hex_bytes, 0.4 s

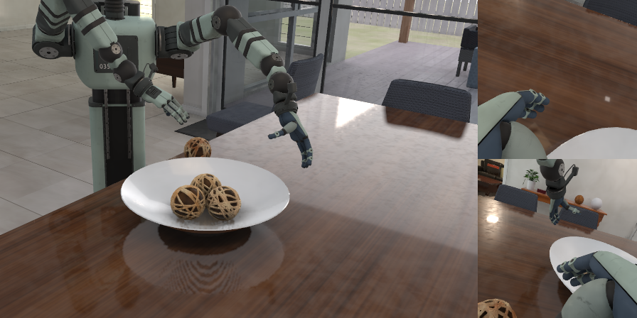R -164 491 1555, 51 82 27, 64 -15 -76, 81, tips 13 -10 103, 18 89 104, 3 90 105, -11 90 102. L 160 499 1305, -35 57 -74, -82 -57 -5, 81, tips 13 26 94, 18 -104 94, 3 -105 96, -11 -105 93. Camera 669, 2 37 93, 100 -5 0

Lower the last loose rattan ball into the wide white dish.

85F7829E28747307A700080080080080080080080080080080080080080A77677D7D08856C5000800800800800800800800800800800800800
